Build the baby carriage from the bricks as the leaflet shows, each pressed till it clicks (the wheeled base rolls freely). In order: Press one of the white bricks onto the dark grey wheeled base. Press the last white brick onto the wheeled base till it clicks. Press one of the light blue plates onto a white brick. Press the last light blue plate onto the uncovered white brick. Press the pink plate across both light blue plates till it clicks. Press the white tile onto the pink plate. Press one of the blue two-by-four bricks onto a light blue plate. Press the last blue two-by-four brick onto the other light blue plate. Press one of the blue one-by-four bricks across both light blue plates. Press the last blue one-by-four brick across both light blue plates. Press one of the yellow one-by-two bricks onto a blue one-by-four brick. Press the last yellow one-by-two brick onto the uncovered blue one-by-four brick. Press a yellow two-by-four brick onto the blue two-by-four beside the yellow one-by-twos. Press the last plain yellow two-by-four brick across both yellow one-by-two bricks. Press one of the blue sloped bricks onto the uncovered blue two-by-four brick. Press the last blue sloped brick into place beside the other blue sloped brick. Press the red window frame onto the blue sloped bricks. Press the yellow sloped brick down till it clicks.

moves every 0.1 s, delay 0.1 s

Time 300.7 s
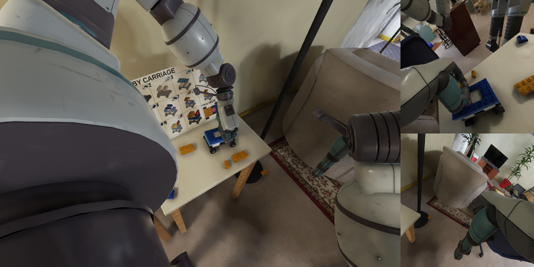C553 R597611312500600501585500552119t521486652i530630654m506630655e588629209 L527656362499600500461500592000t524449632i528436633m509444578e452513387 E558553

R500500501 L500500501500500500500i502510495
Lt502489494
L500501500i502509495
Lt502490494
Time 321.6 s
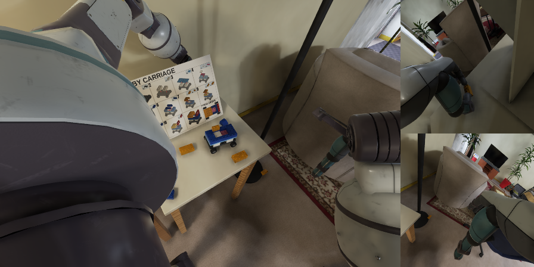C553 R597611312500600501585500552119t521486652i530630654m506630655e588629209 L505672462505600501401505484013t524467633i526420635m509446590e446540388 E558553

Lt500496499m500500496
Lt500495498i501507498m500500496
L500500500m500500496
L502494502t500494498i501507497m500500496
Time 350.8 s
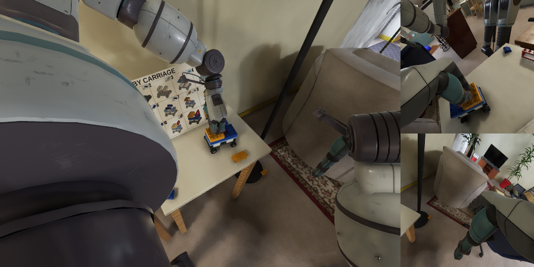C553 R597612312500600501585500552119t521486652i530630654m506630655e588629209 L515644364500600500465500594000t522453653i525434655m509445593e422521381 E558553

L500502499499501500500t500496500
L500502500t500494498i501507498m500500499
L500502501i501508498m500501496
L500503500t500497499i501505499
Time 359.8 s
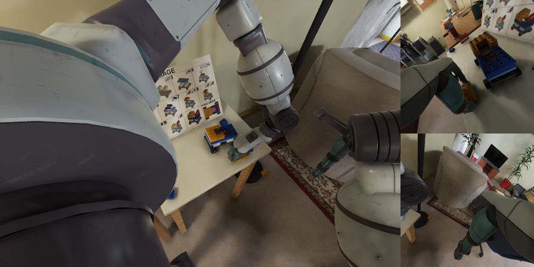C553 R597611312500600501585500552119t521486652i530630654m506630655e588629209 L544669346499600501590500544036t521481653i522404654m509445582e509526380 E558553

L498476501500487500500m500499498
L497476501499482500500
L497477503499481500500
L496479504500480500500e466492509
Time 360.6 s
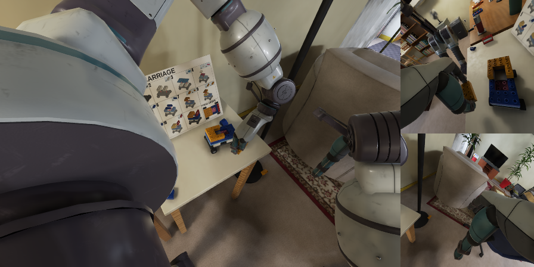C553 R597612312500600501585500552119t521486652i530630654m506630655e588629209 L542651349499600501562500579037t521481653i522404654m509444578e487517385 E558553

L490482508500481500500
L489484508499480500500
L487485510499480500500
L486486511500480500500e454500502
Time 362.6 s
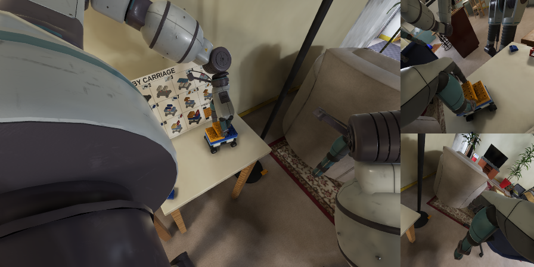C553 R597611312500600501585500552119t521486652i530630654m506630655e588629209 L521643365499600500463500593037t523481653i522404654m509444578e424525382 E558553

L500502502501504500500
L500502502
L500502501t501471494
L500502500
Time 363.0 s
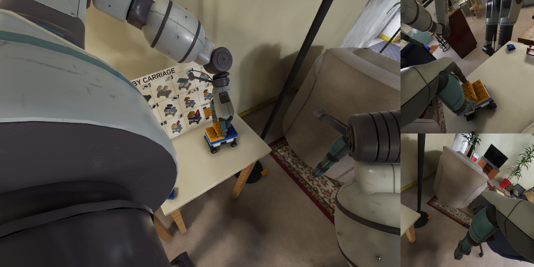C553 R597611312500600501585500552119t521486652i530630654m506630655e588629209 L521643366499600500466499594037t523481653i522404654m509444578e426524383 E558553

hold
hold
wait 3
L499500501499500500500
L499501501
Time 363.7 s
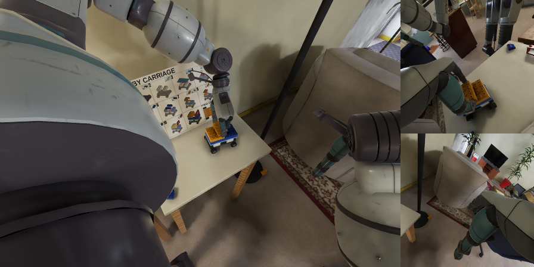C553 R597611312500600501585500552119t521486652i530630654m506630655e588629209 L521644366499600500466499594037t523481653i522404654m509444578e427524383 E558553

L500502500
L501502499
L501501499
hold
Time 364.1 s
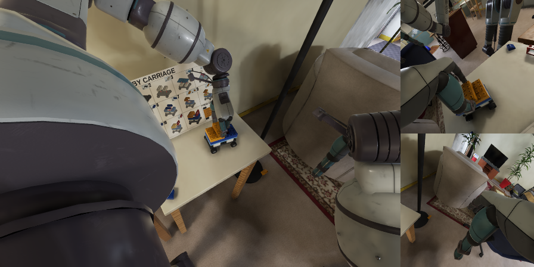C553 R597611312500600501585500552119t521486652i530630654m506630655e588629209 L521644366499600500466500594037t523481653i522404654m509444578e427524383 E558553

L500502499
L500504500
L500506500
L500508500
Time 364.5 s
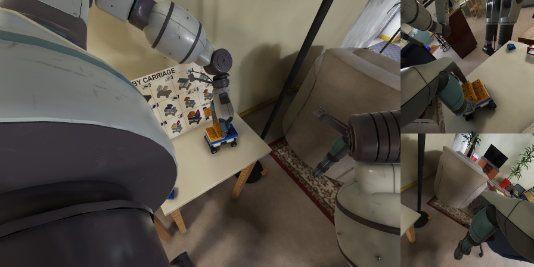C553 R597611312500600501585500552119t521486652i530630654m506630655e589629209 L521645366499600500466500594037t523481653i521404654m509444578e428524383 E558553

L499509500
L499508500
L499509500
hold
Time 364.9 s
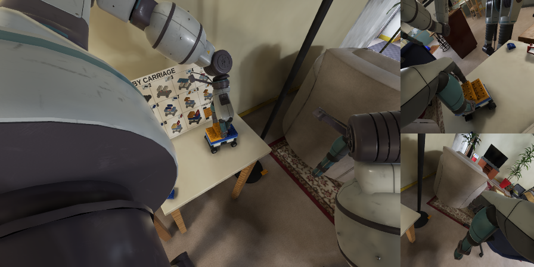C553 R597612312500600501585500552119t521486652i530630654m506630655e589629209 L521646366499600500466500594037t523482653i521405654m509444578e429524384 E558553

hold
L499507501
L499505500
L499503500
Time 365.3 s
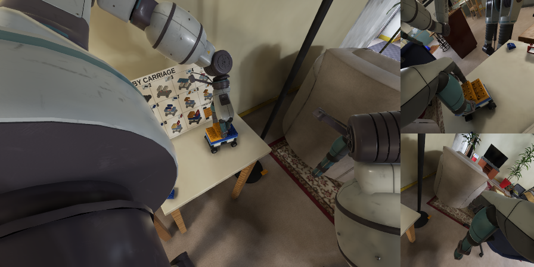C553 R597612312500600501585500552119t521486652i530630654m506630655e588629209 L521646366499600500466500594037t523482653i521405654m509444578e429524384 E558553

L499502500
L499502500
hold
hold
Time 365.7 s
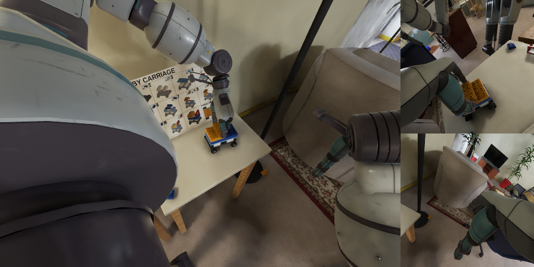C553 R597611312500600501585500552119t521486652i530630654m506630655e588629209 L521646366499600500466500594037t523482653i521405654m509444578e428524383 E558553

hold
hold
hold
E493500
E473498
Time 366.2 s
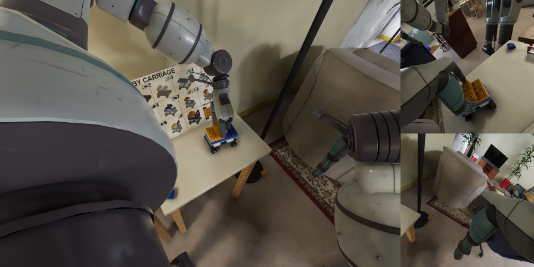C553 R597611312500600501585500552119t521486652i530630654m506630655e588629209 L521646366499600500466500594037t523482653i521405654m509444578e428524383 E558553

E441496
E407493
E377491
E358490
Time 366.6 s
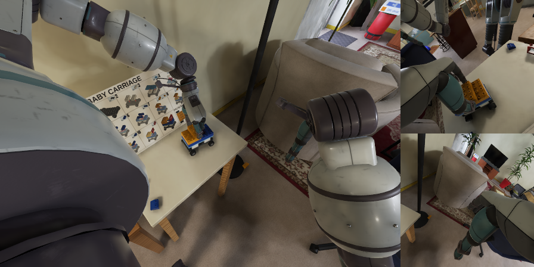C552 R574612332500600501569500572119t521486652i530630654m506630655e591629231 L487646366499600499444500583037t523482653i521405654m509444578e392524360 E544552

E352489
E358490
E377491
E407494
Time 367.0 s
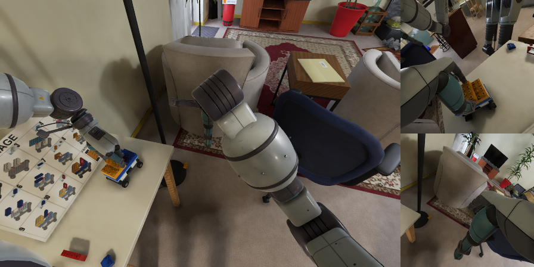C550 R503613355500600500516500599119t521486652i530630654m506630655e575630281 L412647333500600499407500536037t523482653i521405654m509444578e338525274 E509550

E443496
hold
hold
hold
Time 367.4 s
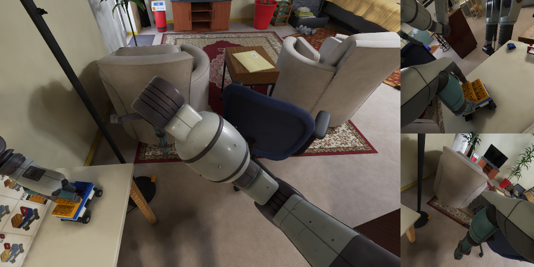C549 R471613351499600500491500600119t521486652i530630654m506630655e560631298 L389647306500600499401500511037t523482653i521405654m509444578e332526231 E495549

hold
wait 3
Ri499500500m500492500
Ri496500500m500468494
Ri493500499m501439471
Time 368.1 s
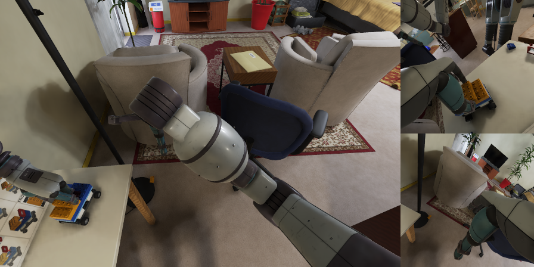C549 R470613350499600500490500599119t521486652i529630654m506625654e559631298 L389647306500600499401500510037t523482653i521405654m509444578e332526230 E494549

Ri493500499m502437446
Rm502462453
hold
Rm501497491
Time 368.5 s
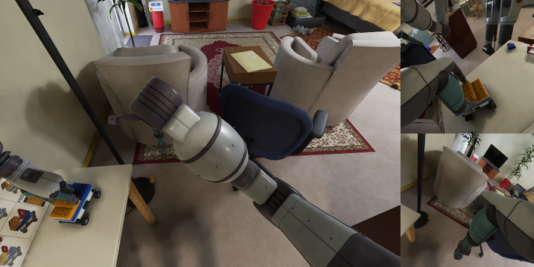C549 R470613350499600500490500599086t521486652i522629653m508556602e559631298 L389647306500600499401500510037t523482653i521405654m509444578e332526230 E494549

Rm501499493
hold
hold
hold
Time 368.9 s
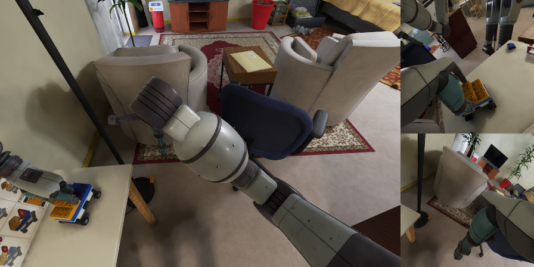C549 R470613350499600500490500599085t521486652i522629653m509555593e559631298 L389647306500600499401500510037t523482653i521405654m509444578e332526230 E494549

R504504503t500501500i500492502e511496504 Lt501476496i503523496
R509509507499501501500t500505501i500488502e523493507 Lt500491499i501509499
R515522511498504502500t500508501i500487501e527500497 Lt500501500i501500500
R519535513497506503500t500509501i500489500e524511483 Li500499500
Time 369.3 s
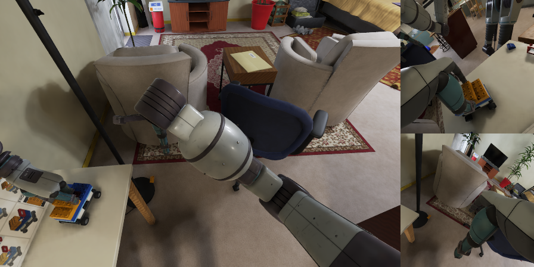C549 R473615352499600500491500600077t522489653i522619655m509554593e564629300 L389647306500600499401500510038t522483653i521404654m509444578e333526230 E494549

R520545514496508504500t500510500i500495500e523517474
R520547514496509505500t500510500i500496500e522517472 L499500500t500501500i500499500
R521549514496509505500t500503501i500495501 L499492500t500502500i500498500e499502492
R521550514496509505500t500510501i501487500m500500497 L500483500t500506500i500494500m500501504e498503486
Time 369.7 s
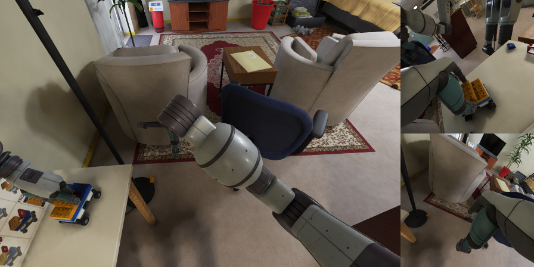C549 R481634358493600494502506600060t522502653i522611654m509554593e573634291 L389647305500600499401500510041t523485653i521402654m509444578e333526230 E494549

R521550514497509505500t500503500i499500500m499500500 L503470502501500501500t499507500i500490500m500501507e498503481
R520549513497509506500t500505500i500497500m500500499 L505460505502501502500t499506500i500491500m500500507
R520551513497509506500t499499499i499507500m500500501 L508454508505504503500i500496500m500500508
R520551513497509505500m500500501e503515470 L510452510508506505500m500500507
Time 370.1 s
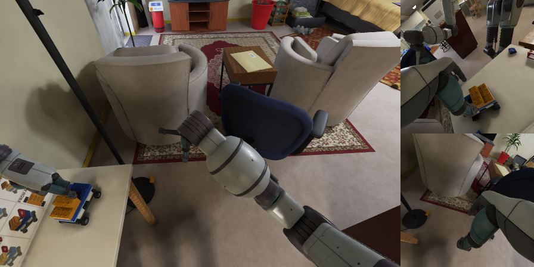C549 R489655364484598489514513598053t522507654i522605655m508554592e580640280 L390634307498600502401498511053t522492653i521392654m509445585e332527222 E494549

R519551513498509505500t500499500 L512451512510507507500m500501506
R519551512498509506500t500499500 L512451513511508507500
R520551513498509506500 L513451513511508506500
R519551513498510506500 L513452513510508506500e500494499
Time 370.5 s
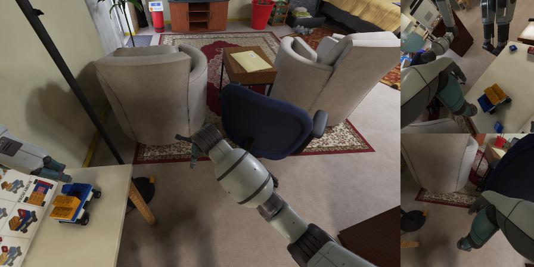C549 R497676369474596487525519595056t521506653i521610655m508554593e582645269 L394613313490598518403486521053t521492653i521392654m509446592e331528215 E494549

R518551512498510506500 L513453513511508506500e501490500
R518552512498509506500 L512453514511508506500e502484504
R518551512499509506500 L512452514511507506500e503479505
R517551511499509506500 L513453514511507506500
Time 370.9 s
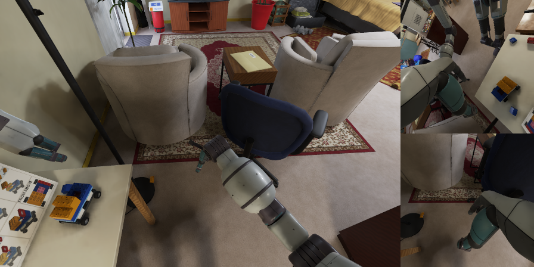C549 R504697374465593487535526590056t521506653i521610655m508554593e582648263 L399592319484593535408474529053t521492653i521392654m509446593e332524215 E494549

R516549510499509505500e496504493 L513453514512508505500
R513545508500508505500e495503496 L512453514512508505500
R509536506500505503500 L512453514512508505500
R504525504 L512453515512508505500
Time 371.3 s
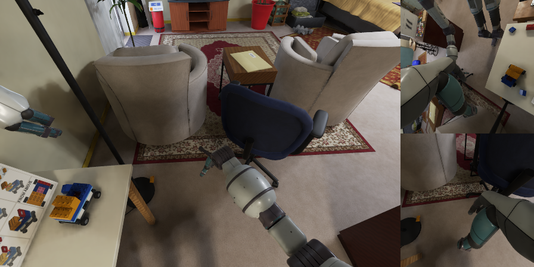C549 R510717378456589490543531585056t521506653i521610655m508554593e580649260 L404572326482584551414461533053t521492653i521392654m509446593e333514217 E494549

R501512502501501500500 L512454515512508505500
L512454515512507504500
R500500500 L512453515512507504500
L512453515512508504500e507480503
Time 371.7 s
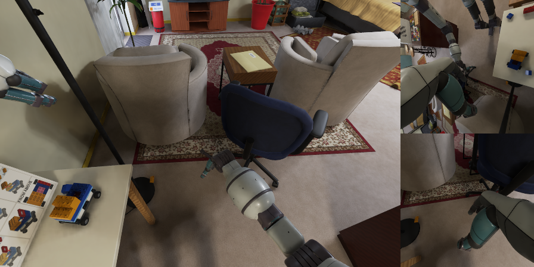C549 R511722379456589491544531584056t521506653i521610655m508554593e579649260 L410552333483573567421450534053t521492653i521392654m509446593e336504218 E494549

R500500500 L512454516513508504500e507482503
L512455516513508504500e507483503
L512454516513508504500e507482503
L513456516512508504500e507482504
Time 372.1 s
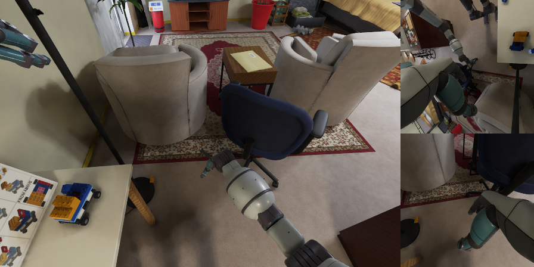C549 R511722379456589491544531584056t521506653i521610655m508554593e579649260 L415532340488558580428439533053t522492653i521392654m509446593e339495219 E494549

L513458516511507503500
L512463516509505502500
L509474514506503501500
L507486510504502501500
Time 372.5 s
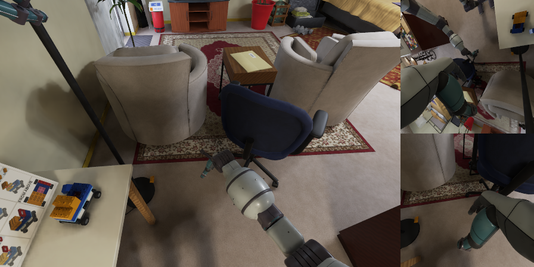C549 R511722379456589491544531584056t521506653i521610655m508554593e578649260 L421515347493546588433432531053t521492653i521392654m509446593e342487222 E494549

L504495505
hold
L499500500500500500500
hold
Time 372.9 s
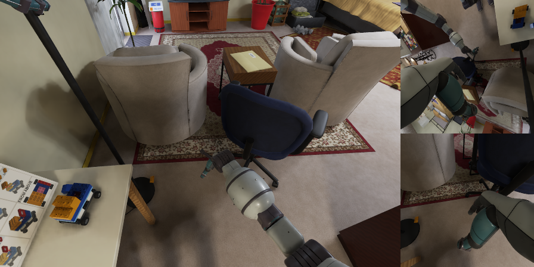C549 R511722379456589491544531584056t521506653i521610655m508554593e578649260 L422513349494544589434431530053t522492653i521392654m509446593e344484223 E494549

hold
L501500500 B504497507
B512492518
B521486532
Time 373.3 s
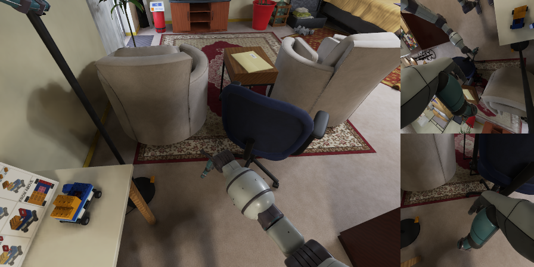C549 R511722379456589491544530584056t521506653i521610655m508554593e579650259 L422513349494544589434431530053t522492653i521392654m509446593e344484224 E494549

B529481544
B536476555
B543473564
B548470571
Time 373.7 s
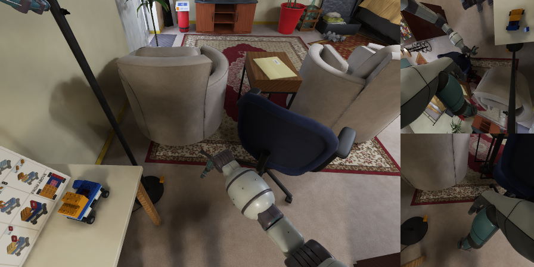C549 R511722379456589491544530584056t521506653i521610655m508554593e578650256 L422513349494544589434431530053t522492653i521392654m509446593e343484225 E494549

B551469576
B552468579
B552468579
B551469577
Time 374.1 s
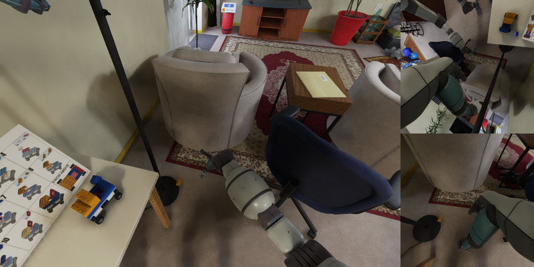C549 R511722379456589491544531584056t521506653i521610655m508554593e578649255 L422513349494544589434431530053t522492653i521392654m509446593e343484225 E494549

B548471572
B543474565
B536477556
B529481545
